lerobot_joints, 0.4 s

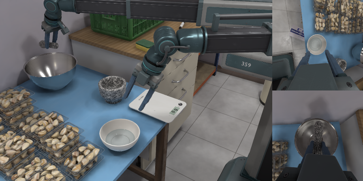R joints 69 235 187 -14 -68 33, 329 -1041 234, -7 -43 -90, -99 16 0, 26. L joints -54 119 153 7 -68 56, 476 -466 231, 13 -37 -92, 2 -93 37, 54. Torso joints 712. Camera 1052 -56 746, -68 -47 -56, -57 82 -1
{"right_j1.pos": 68.9, "right_j2.pos": 234.8, "right_j3.pos": 186.6, "right_j4.pos": -13.9, "right_j5.pos": -67.9, "right_j6.pos": 33.2, "right_grip.pos": 33, "left_j1.pos": -54.1, "left_j2.pos": 119.4, "left_j3.pos": 153.4, "left_j4.pos": 6.8, "left_j5.pos": -67.9, "left_j6.pos": 55.5, "left_grip.pos": 68, "t1.pos": 712.0}

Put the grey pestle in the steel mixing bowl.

{"right_j1.pos": 68.9, "right_j2.pos": 235.0, "right_j3.pos": 186.8, "right_j4.pos": -13.8, "right_j5.pos": -67.9, "right_j6.pos": 33.2, "right_grip.pos": 0, "left_j1.pos": -54.1, "left_j2.pos": 119.5, "left_j3.pos": 153.5, "left_j4.pos": 6.8, "left_j5.pos": -67.9, "left_j6.pos": 55.5, "left_grip.pos": 68, "t1.pos": 685.6}
